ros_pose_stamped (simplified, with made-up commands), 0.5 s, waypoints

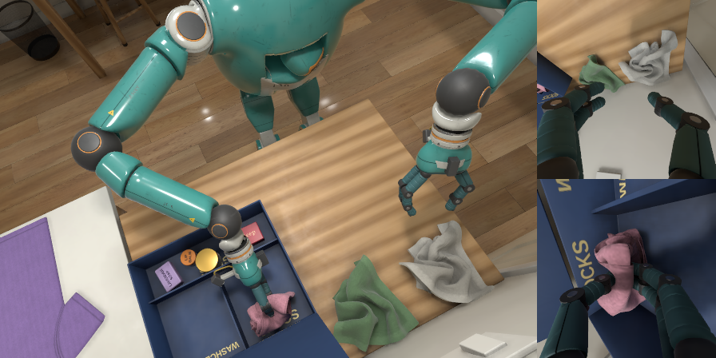R 673 -284 46, 73 7 -68, -67 -6 -74, 9, tips 0 -19 146, 12 7 147, -12 7 147. L 619 99 202, 48 -17 -86, 34 94 0, 60, tips 0 39 146, 12 -38 147, -12 -38 147. Base. Camera 719 -216 852, -39 5 -92, 34 94 -9
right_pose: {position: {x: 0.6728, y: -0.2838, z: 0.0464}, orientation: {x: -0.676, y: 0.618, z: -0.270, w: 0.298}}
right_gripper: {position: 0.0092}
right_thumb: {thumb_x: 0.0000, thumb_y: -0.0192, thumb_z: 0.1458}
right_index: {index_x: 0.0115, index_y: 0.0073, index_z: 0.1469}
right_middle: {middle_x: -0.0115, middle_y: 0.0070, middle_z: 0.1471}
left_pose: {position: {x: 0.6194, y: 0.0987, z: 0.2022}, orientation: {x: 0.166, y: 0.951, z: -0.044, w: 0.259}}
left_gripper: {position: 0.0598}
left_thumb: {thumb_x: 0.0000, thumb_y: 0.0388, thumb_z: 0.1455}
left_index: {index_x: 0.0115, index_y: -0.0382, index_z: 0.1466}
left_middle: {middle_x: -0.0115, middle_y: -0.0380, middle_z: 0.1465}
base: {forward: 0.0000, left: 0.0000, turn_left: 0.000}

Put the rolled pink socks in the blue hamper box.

right_pose: {position: {x: 0.6693, y: -0.2857, z: 0.0452}, orientation: {x: -0.676, y: 0.618, z: -0.270, w: 0.297}}
right_gripper: {position: 0.0401}
right_thumb: {thumb_x: 0.0000, thumb_y: -0.0334, thumb_z: 0.1458}
right_index: {index_x: 0.0115, index_y: 0.0317, index_z: 0.1468}
right_middle: {middle_x: -0.0115, middle_y: 0.0315, middle_z: 0.1471}
left_pose: {position: {x: 0.6194, y: 0.0986, z: 0.2022}, orientation: {x: 0.165, y: 0.952, z: -0.044, w: 0.255}}
left_gripper: {position: 0.0604}
left_thumb: {thumb_x: 0.0000, thumb_y: 0.0391, thumb_z: 0.1455}
left_index: {index_x: 0.0115, index_y: -0.0384, index_z: 0.1469}
left_middle: {middle_x: -0.0115, middle_y: -0.0385, middle_z: 0.1465}
base: {forward: 0.0000, left: 0.0003, turn_left: 0.000}
